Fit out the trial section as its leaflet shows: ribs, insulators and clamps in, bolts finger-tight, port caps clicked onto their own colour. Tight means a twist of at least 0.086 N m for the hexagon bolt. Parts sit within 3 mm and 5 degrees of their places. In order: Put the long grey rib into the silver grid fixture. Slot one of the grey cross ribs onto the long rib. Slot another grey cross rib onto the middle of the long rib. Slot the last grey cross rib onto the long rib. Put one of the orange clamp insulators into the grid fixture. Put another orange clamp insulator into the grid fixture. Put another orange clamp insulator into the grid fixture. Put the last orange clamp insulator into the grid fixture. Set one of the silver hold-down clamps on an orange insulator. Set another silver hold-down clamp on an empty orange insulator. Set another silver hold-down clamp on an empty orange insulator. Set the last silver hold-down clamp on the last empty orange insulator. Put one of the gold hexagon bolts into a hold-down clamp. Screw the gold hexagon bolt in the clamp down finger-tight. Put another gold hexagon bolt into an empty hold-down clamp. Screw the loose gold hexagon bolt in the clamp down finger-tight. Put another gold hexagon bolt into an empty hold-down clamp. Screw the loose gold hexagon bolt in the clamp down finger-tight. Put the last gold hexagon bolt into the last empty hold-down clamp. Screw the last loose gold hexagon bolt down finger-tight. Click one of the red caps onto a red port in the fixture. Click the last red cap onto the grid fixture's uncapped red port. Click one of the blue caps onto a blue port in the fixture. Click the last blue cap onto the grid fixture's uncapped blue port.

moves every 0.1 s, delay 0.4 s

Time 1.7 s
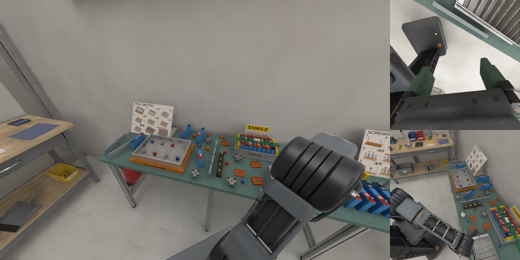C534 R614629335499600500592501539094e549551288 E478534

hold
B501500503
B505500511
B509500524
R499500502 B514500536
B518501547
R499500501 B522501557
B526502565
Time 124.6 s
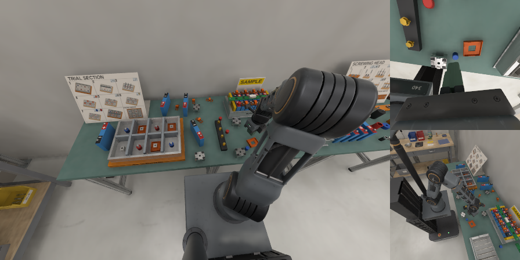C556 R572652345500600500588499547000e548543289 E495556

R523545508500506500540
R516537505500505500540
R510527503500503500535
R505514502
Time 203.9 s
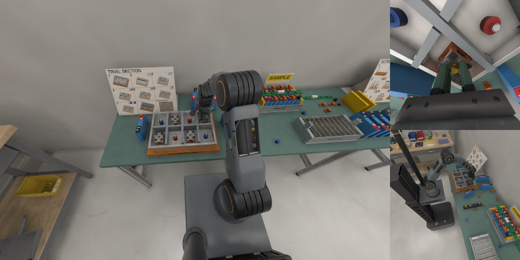C556 R511663383500600499417500556022e526561318 E495556

hold
hold
hold
R500500500500506500500
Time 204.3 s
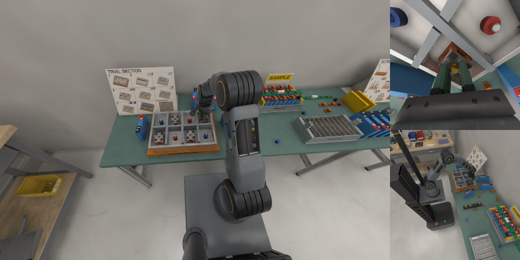C556 R511663383500600499417500556022e526561318 E495556

R500500500500523500500
R500500500500539500500
R500500500500550500500
R500500500500555500500
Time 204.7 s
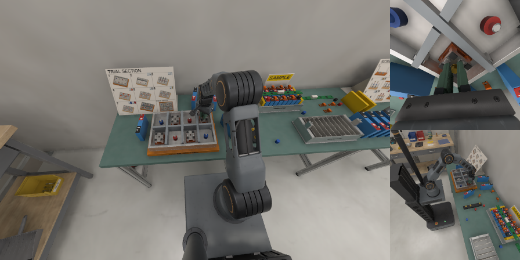C556 R511663383500600499418500557012e526561318 E495556

R500500500500557500500
R500500501500558500500
R500500501500558500500
R500500501500558500500
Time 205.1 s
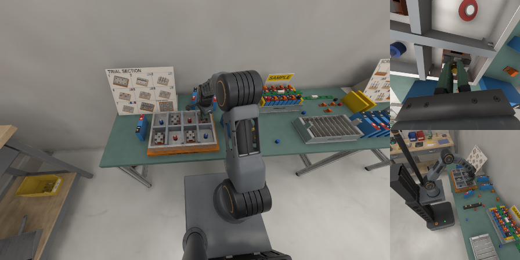C556 R511663383500600499463501593012e526560318 E495556

R500499501500558500500
R500499501500558500500
R500499501500557500500
R500499501500557500500
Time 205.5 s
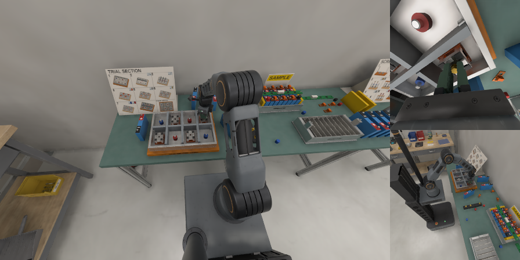C556 R511663383500600499544501590012e526560319 E495556

R500499501500557500500
R500499501500558500500
R501499501500558500500
R501499501500557500500
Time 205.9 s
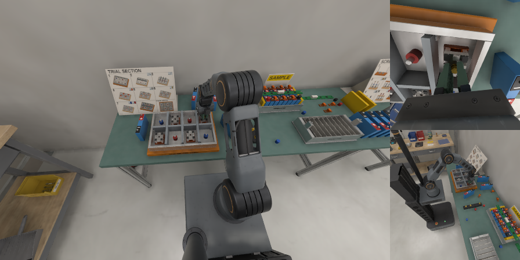C556 R511663383500600499596500527012e526560318 E495556

R501499501500557500500
R501499501500557500500
R501499501500557500500
R501499501500558500500
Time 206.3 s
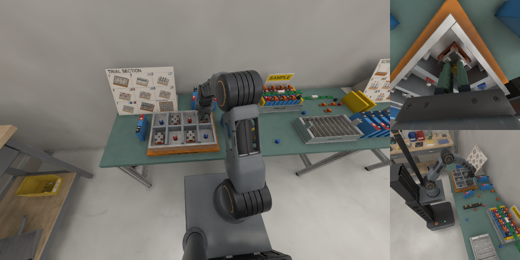C556 R511663383500600499584500446012e526560318 E495556

R501499501500558500500
R501499501500558500500
R501499501500557500500
R501499500500556500500
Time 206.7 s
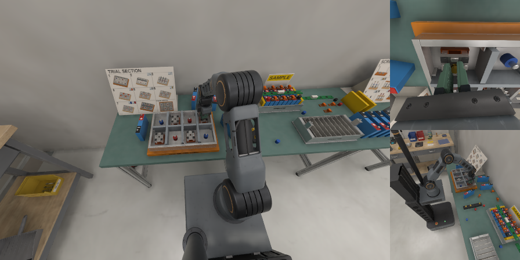C556 R511663383500600499518499402012e526561318 E495556

R501499500500551500500
R501499500500539500500
R501499500500521500500
hold
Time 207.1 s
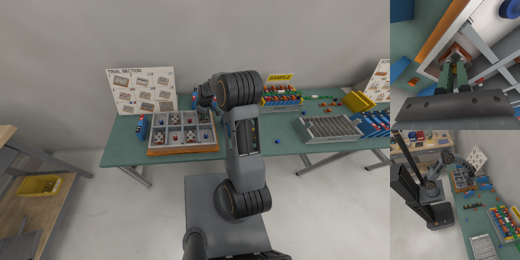C556 R511663383499600499439499421012e526561318 E495556

hold
R501499500500499500510
hold
hold
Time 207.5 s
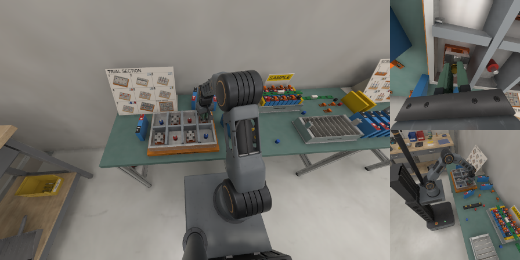C556 R511663383499600500410499457012e526560318 E495556

hold
hold
hold
hold
R500500500500494500500
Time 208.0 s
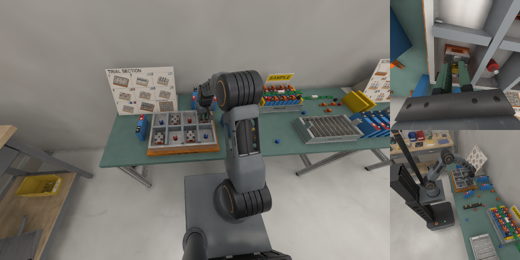C556 R511663383499600500410499457021e526560318 E495556

R500500500500486500500
R500500500500477500500
R500500500500469500500
R500500500500459500500
R500500500500449500500
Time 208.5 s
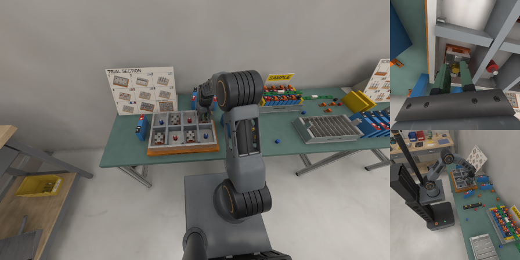C556 R511663383499600500413499451022e526560318 E495556

R500500500500444500500
R500500500500443500500
R500500500500443500500
R500500500500442500500
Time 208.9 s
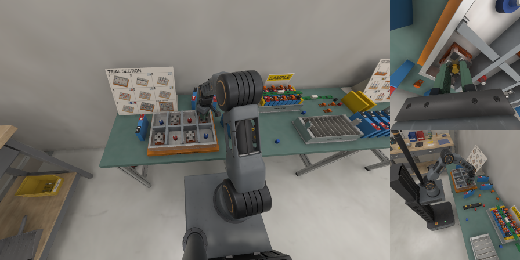C556 R511663383499600499448499415022e526560318 E495556

R500500500500442500500
R500500500500443500500
R500500500500443500500
R500500500500442500500
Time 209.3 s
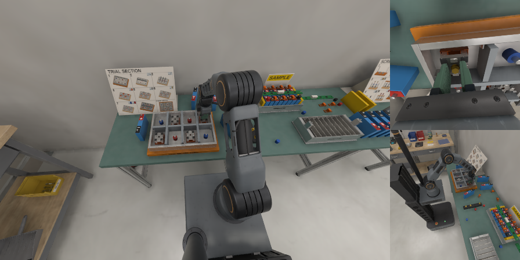C556 R511663383500600499527499404022e526561318 E495556

R500500500500442500500
R500500500500443500500
R500500500500443500500
R500500500500442500500
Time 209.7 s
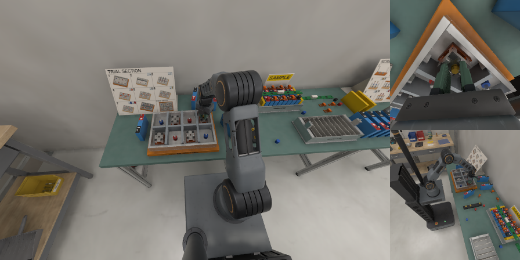C556 R511663383500600499590500456022e526561319 E495556

R500500500500442501500
R500500500500442501500
R501500500501443500500
R501500500501443500500
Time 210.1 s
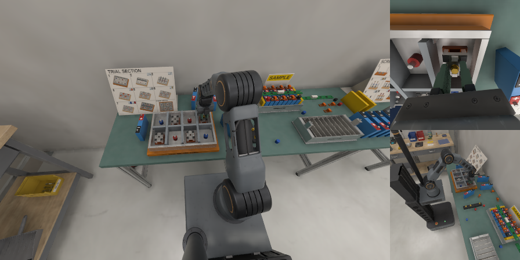C556 R511663383500600499593500537022e526561319 E495556

R500499500500443500500
R500499500500442500500
R500500500500442500500
R500500500501443500500
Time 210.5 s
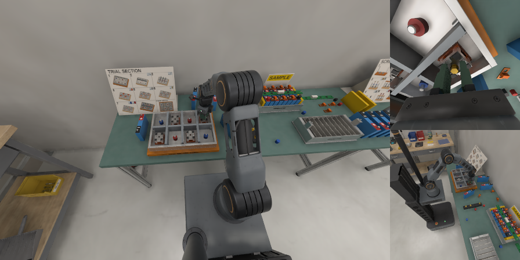C556 R511663383500600500535501594022e526561318 E495556

R500500500501450500500
R500500500500460500500
R500500500500476500500
R500500500500490500500
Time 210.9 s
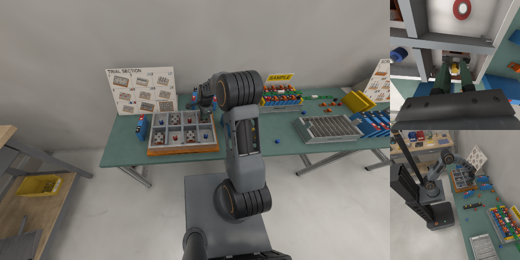C556 R511663383499600499454501589022e526561319 E495556

hold
R500500500500500500478
hold
hold
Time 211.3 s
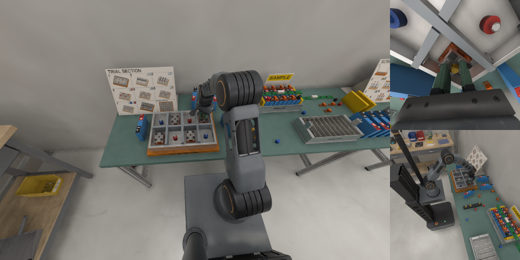C556 R511663383499600499417500556022e526561318 E495556

hold
hold
hold
R500500500500502500500
R500500500500515500500
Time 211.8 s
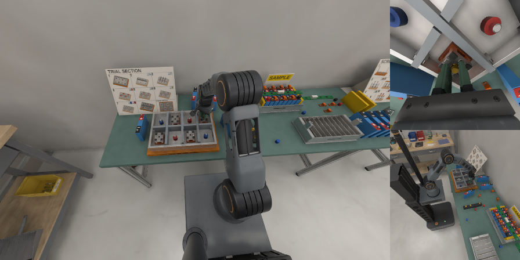C556 R511663383499600499417500556014e526561318 E495556

R500500500500531500500
R500500500500545500500
R500500500500553500500
R500500500500556500500
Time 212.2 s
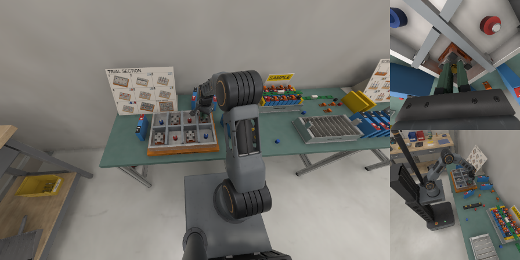C556 R511663383499600499419500559012e526561318 E495556

R500500500499557500500
R500500501499558500500
R500499501500558500500
R500499501500557500500
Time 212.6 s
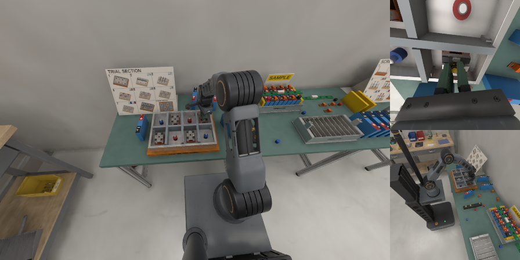C556 R511663383500600500473500596012e526560318 E495556

R500499501500557500500
R500499501500558500500
R500499501500558500500
R500499501500558500500
